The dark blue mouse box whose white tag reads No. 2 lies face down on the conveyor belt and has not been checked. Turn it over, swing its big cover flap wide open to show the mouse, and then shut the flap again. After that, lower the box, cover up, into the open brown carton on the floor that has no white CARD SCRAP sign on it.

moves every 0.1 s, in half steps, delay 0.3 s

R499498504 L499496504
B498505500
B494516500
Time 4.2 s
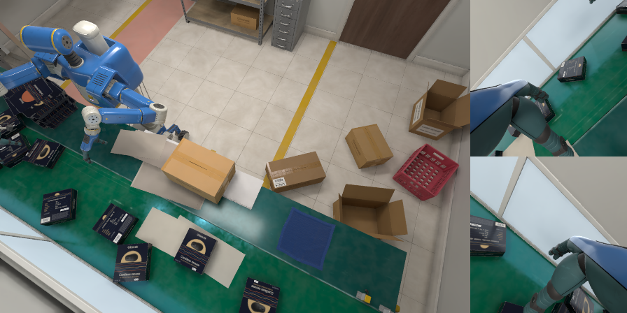C565 R196763378500600500450500413096t515488623i521606624m504606625e160736466 L310766379500600500550500587096t515512623i521394624m504394625e381765435

B491526500
B490527500
R517494496 L517504496 B494516500
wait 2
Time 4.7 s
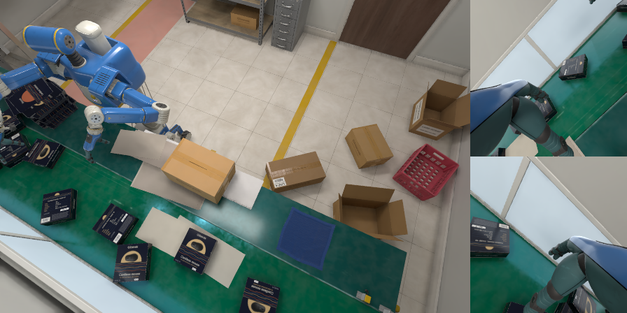C565 R204763377500600500450500413096t515488623i521606624m504606625e169736464 L319766378500600500550500587096t515512623i521394624m504394625e390765434

hold
hold
hold
hold
hold
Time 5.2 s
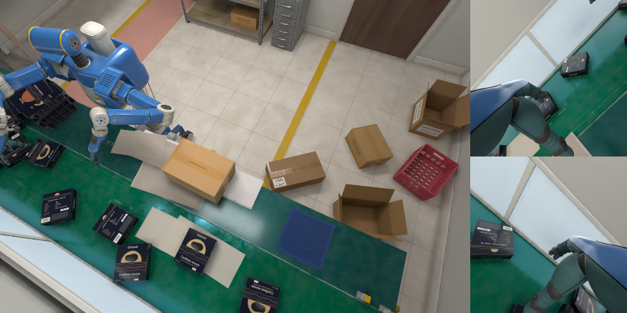C565 R204763377501600500450500413096t515488623i521606624m504606625e169736464 L319766378501600500550500587096t515512623i521394624m504394625e391764433

hold
hold
hold
hold
R500502500500498498500
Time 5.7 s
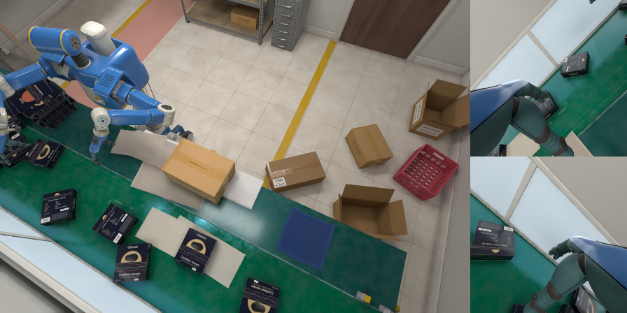C565 R206763376500600500450500413096t515488623i521606624m504606625e170736464 L321766377500600501550500587096t515512623i521394624m504394625e391765433

R503518484503494497500
R504546464504488491500
R504574444504482482500e514534481
R499598428503478478500e519544478
R495614421499476477500e524558474
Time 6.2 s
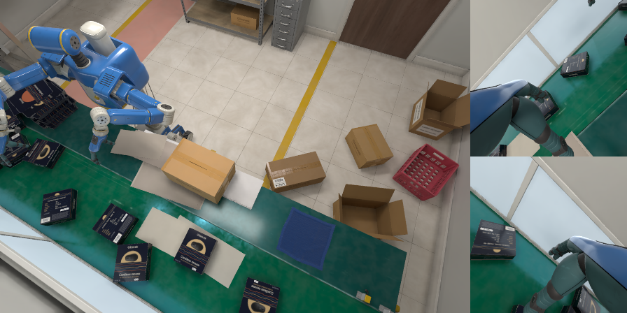C565 R207767373503600502454503411096t515488623i521606624m504606625e171739462 L320766377500600500550500587096t515512623i521394624m504394625e391765433

R491624420492476478500e526568475
R483620425488480481500e530566476
R477612436483486486500e527560481
R474590451483492492500e523550489
R476564468484496497500
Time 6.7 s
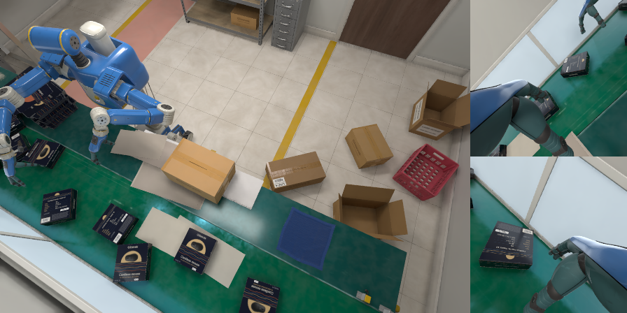C565 R206795353521598503473509404096t515488623i521606624m504606625e177752456 L320766377500600500550500587096t515512623i521394624m504394625e391764434

R485534483
R493514494
R498500502498500500500
hold
R499496504
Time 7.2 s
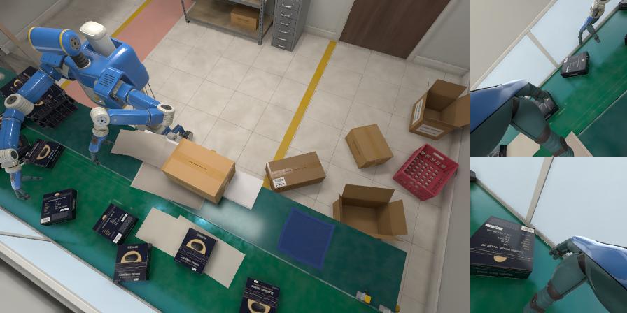C565 R202810345524597495477501403096t515488623i521606624m504606625e181761454 L320766377500600500550500587096t515512623i521394624m504394625e391765433

hold
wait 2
R501492504
R501492506
hold
hold
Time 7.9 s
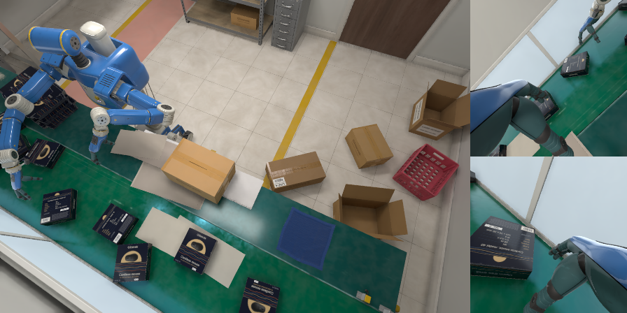C565 R202810345525597494477500403096t515488623i521606624m504606625e181761454 L320766377500600500550500587096t515512623i521394624m504394625e391765433

hold
L482510498500496502500
L463524492501490506500
L438540485502484509500
L423550479502480511500
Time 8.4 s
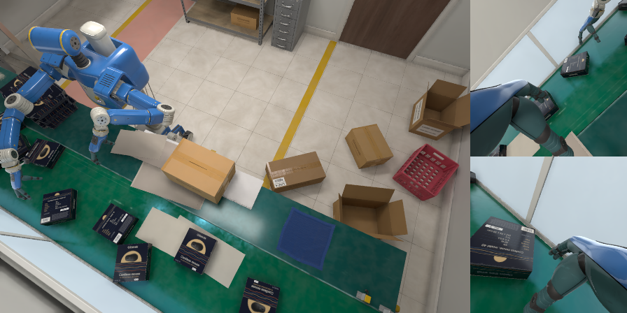C565 R202810345524597494477500403096t515488623i521606624m504606625e180761455 L319767377500600500549500587096t515512623i521394624m504394625e391764433

L413556475501478513500
L415554478501480513500
L434542484502484511500
L453528492500490508500
L469518493500492508500e479434493
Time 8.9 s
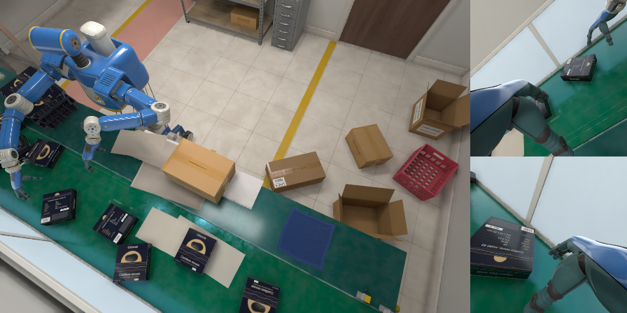C565 R202810345524597495477500403096t515488623i521606624m504606625e180761455 L301780371491600502534501594096t515512623i521394624m504394625e388751428

L475516493501492506500e485480483
L473516492501492506500
L463524492501490506500
L442540485500486508500
L423552479502480511500
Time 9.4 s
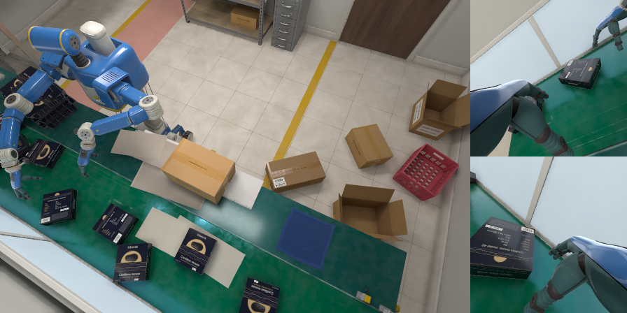C565 R202810346524597494477500403096t515488623i521606624m504606625e180760455 L291786368485599502526502597096t515512623i521394624m504394625e383741424

L411558477501478513500
L411558477501478513500
L410560479501478513500
L418554480502480511500
L432544485502484509500
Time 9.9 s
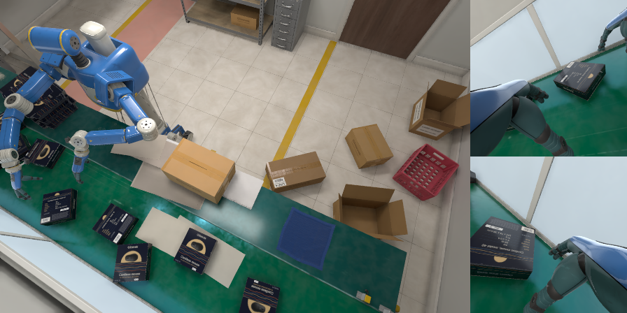C565 R202810345524597495477500403096t515488623i521606624m504606625e180760455 L273800363476597501510501600096t515512623i521394624m504394625e367768406

L453530490501488506500
L477514495
L494502501500498502500
hold
hold
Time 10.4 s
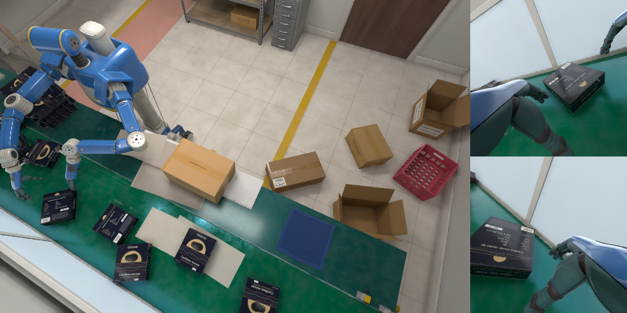C565 R202810345525597495477500403096t515488623i521606624m504606625e180760455 L257810358470595499497500600096t515512623i521394624m504394625e353781400

hold
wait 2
L501494504
hold
hold
L500496502
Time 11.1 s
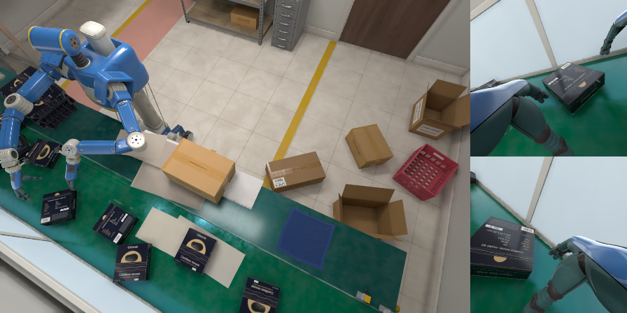C565 R202810345525597494477500403096t515488623i521606624m504606625e180760455 L258810359469595499497500600096t515512623i521394624m504394625e353781400

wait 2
R500508502 L498508502
R502522502 L496522501
R505544503 L492546500
R507560504 L490562498
R511568504 L484568499e488532508
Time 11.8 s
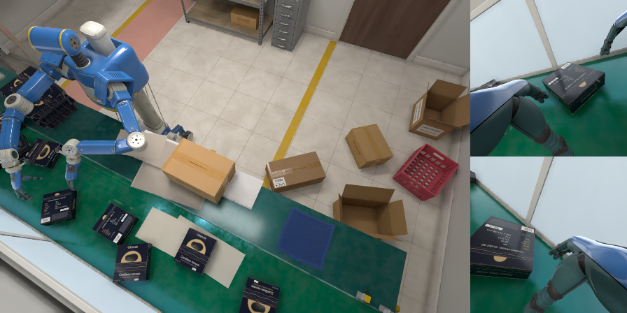C565 R202812345525597494477500403096t515488623i521606624m504606625e181761454 L257812358469595499497500600096t515512623i521394624m504394625e353782401

R515564507 L482564498e485530505
R523546509 L474546496e475526501
R530524511 L468524495e468520495
R528504510 L470504496498500502500
R521498509 L480498498
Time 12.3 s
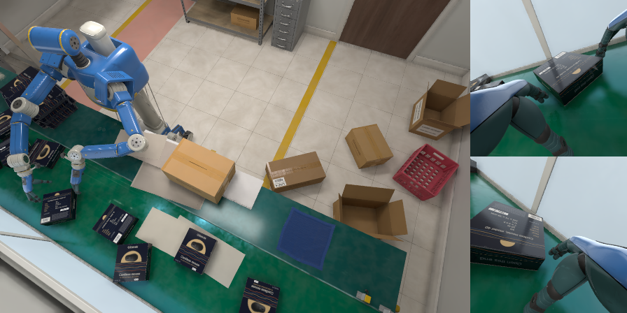C565 R205828346525597495477501403096t515488623i521606624m504606625e183769454 L253828357469595499497500600096t515512623i521394624m504394625e349789402

R510488512 L489488504
R506476518 L492476509500504500500
R502458531498500500500i502498501 L494456517500508500500
R503440544498502500500i503497501 L501440525500512502500
R512434558498504498500 L512434531500518502500i504499500
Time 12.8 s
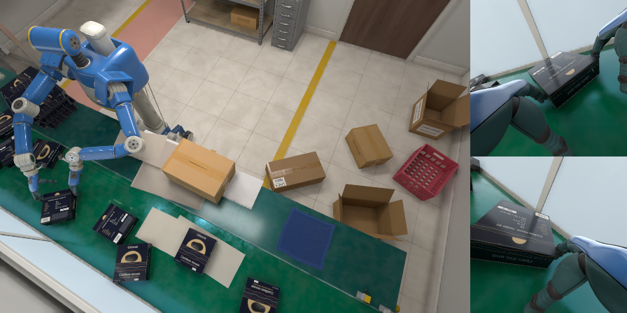C565 R209828348524597494476500403096t515488623i519608623m504606625e181768455 L249828357469595499497500600096t515512623i518395624m504394625e345790401

R525436567500506498500 L526436532500522500500i505499500
R536444571500506498500i503498501 L538442531498524500500i505499500
R544448571498506498500i504498501 L545448530498526500500i506499500
R550452574499506496500 L547452529500528502500i506499500e567444521
R551454575499506496500 L545452530500528502500e564444524
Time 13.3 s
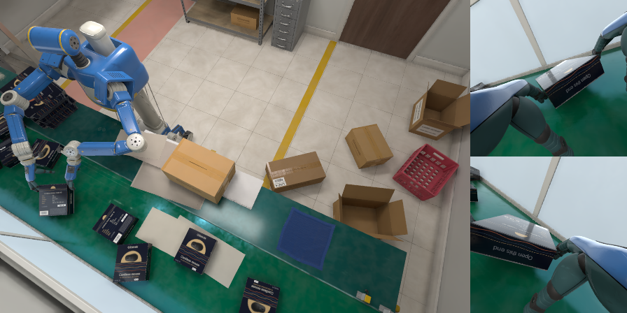C565 R212814361525597492471500404096t515488623i520606624m504606625e168760463 L254814363469595503509500600096t515512623i519394624m504394625e353783401

R551456576501506496500 L542454532500528500500i506500500
R551458576500506498500i505498501 L540458533500528500500
R551462576498506498500 L539462535500526500500
R551464578498506498500 L536464541500526500500
R548464580498504498500 L532466542500524500500
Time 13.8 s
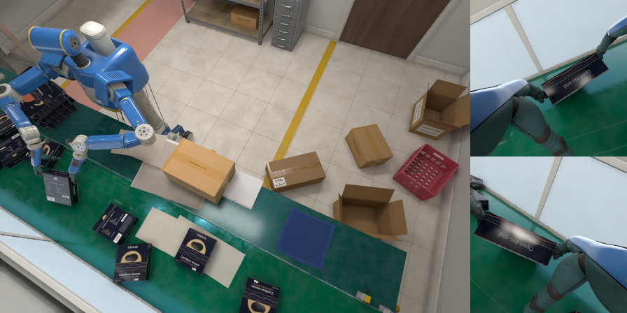C565 R223804379526596490463500407096t515488623i520606624m504606625e162755469 L266804369471595509530500595096t515512623i521394624m504394625e369770408

R548466580498504498500i505499500 L530466543500524502500
R548468580498504498500 L529468545500526502500
R549468578498504498500i506500500 L529468547500526500500i505500500
R541474566500502498500 L525476544500520500500
R533486548i506500500 L518484541
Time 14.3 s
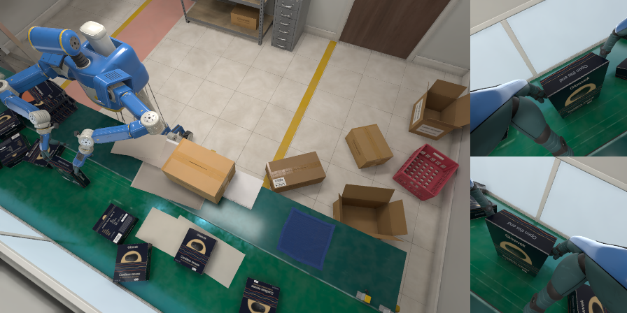C565 R234797398527595486456499410096t515488623i520604624m504606625e160751471 L276797378472595514547501589096t515512623i521394624m504394625e381754418

R520496529i506498500 L509496533e497414532
R515504517i505498500 L503504525e489424522
R509508508i505498501 L499510516i506501500e497482505
R505512503i505497501 L496514509i505503501e510550490
R502512492i505496502 L494512499i505505501e514580481
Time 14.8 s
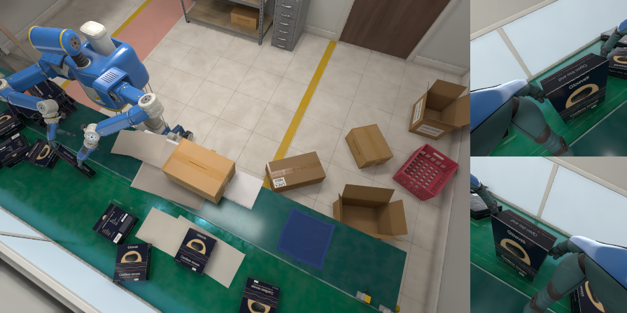C565 R240795408527595486453500412096t515488623i521603624m504606625e161749470 L281795385474595516552500585096t515512623i521394624m504394625e383732428

R498510483i505495502 L490510492i505507502e505580475
R489506473i505496501 L481504482i505507502e495574468
R483500466 L473500474i505506502
R477496456 L467498464i505505502
R473498447 L463500455i505504502
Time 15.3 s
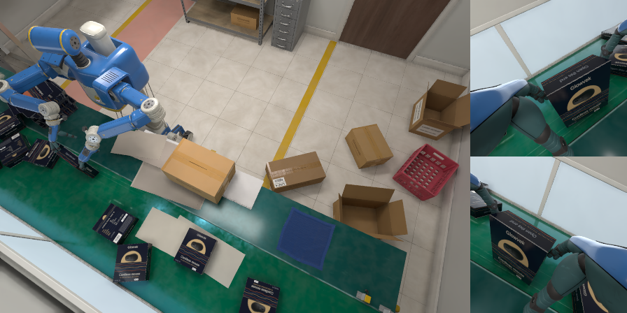C565 R239799406527595486453500412096t515488623i521596627m504606625e161751470 L280799382474595516552500585096t515512623i521401625m504394625e384746423

R470506440i505501500 L460508448
R467514434 L455516441i504500500
R467526427 L453528435i504498499
R465538425i505498501 L453540433i504496498
R468552430 L456552437i504493498
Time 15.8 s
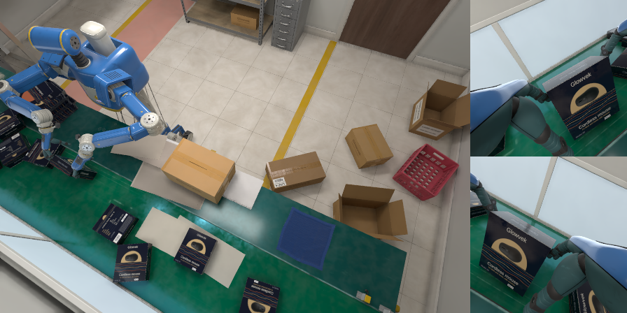C565 R230801392527595486453500412096t515488623i521597626m504606625e161752471 L271800369474595516553501585096t515512623i522405627m504394625e375763412

R473560437 L459562444i504491497
R476566448 L463566455i504491497
R483566457i505498500 L469566465i504490496
R486564468 L473562474i504490496
R493558476i505501500 L479558481
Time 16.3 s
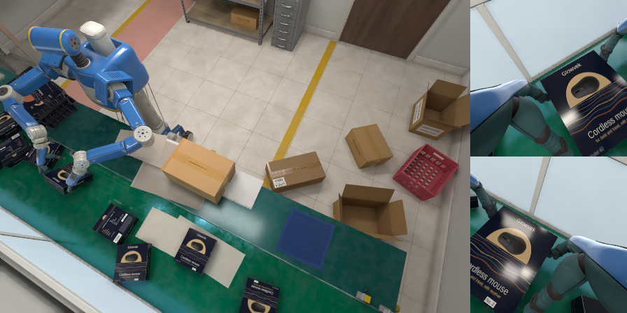C565 R221814376527595487453501412096t515488623i521596627m504606625e164760467 L262814352474595516553500585096t515512623i521401626m504394625e362777404

R497544485i504501500 L484544490i504492497
R502530492 L490530498
R498512500 L498510500
R490500508 L509498498
R482492517497498497500i503500500 L522488492500502502500
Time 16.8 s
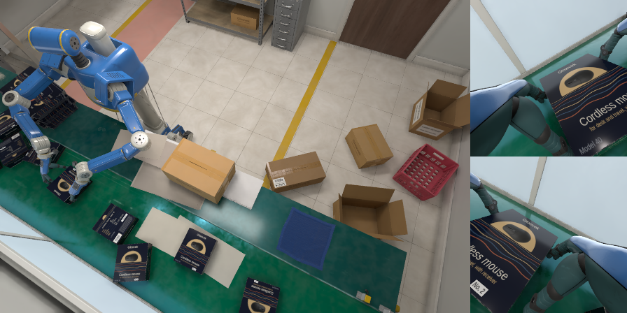C565 R218828370527595486454500411096t515488623i522596627m504606625e167767466 L259828346474595516553500585096t515512623i521393624m504394625e356784403

R477492524495498495500i501500500 L535484489501502504500
R483492529492500488500i497507499 L544480495505500507500i498500500
R496492530490502479500i497509498 L549472502506498511500i497501500
R510494531487504475500i497507498 L549466511509496514500i497501500
R514494532486504472500i499503499 L551464511511496517500e546476526
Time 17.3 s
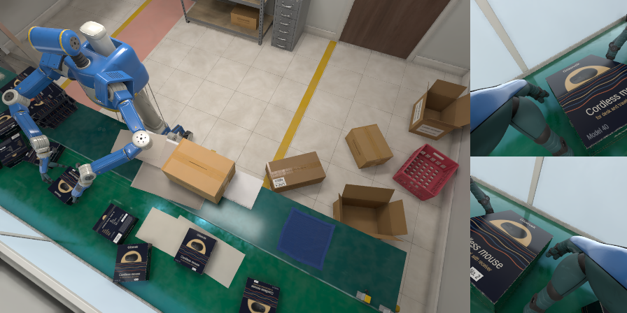C565 R214828373531594483454499411096t515488623i524598626m504606625e162768471 L265826344471594518554500584096t515512623i524393624m504394625e360783405

R518494532484504470500 L552464513510496519500i500498499
R518494532484504470500 L552464513510496519500i500497499
R514496530487502475500 L547468512509498514500
R511496523490502481500 L535474510508498512500
R507496514494502489500 L519484506
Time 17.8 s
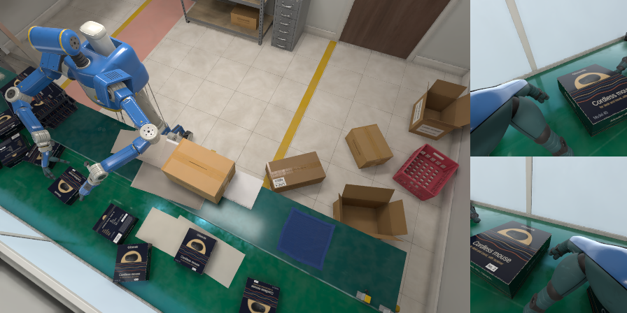C565 R218826380551581471451500413096t515488623i522605624m504606625e156777483 L277818347457587524550501586096t515512623i521398625m504394625e372777412

L507492504
hold
hold
R500498502
hold
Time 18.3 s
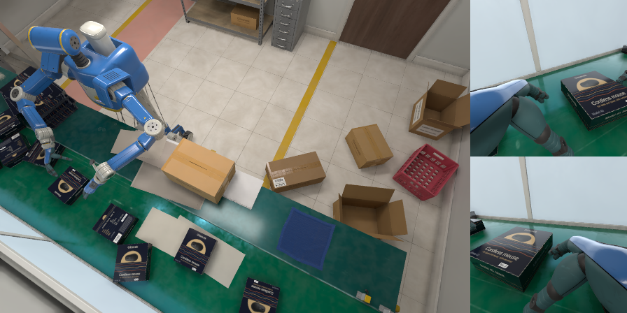C565 R220826383558575467450500413096t515488623i522606624m504606625e155782487 L282815348453584527550501587096t515512623i521396625m504394625e376775415

R500498502
hold
R500498502
hold
R500498502498500500500
hold
R504496501 L501494496500502500500
R520496494500506500500 L506486481502506502500
R533492489498510500500 L511478470503510503500
R534486487500508500500 L511470476503508505500
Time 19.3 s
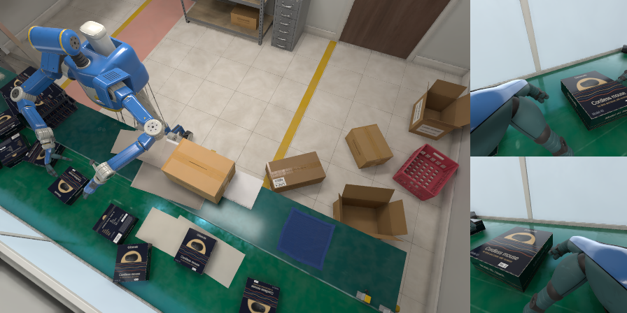C565 R221826383558574467450500413096t515488623i522606624m504606625e155782487 L282815348453584527550500587096t515512623i521396625m504394625e375776415

R523480491500504500500 L508468490503504505500
R513478495 L506470499
R511480498498500498500 L504474501
R509478498497500497500 L504476501
R507476497497500495500 L502476500
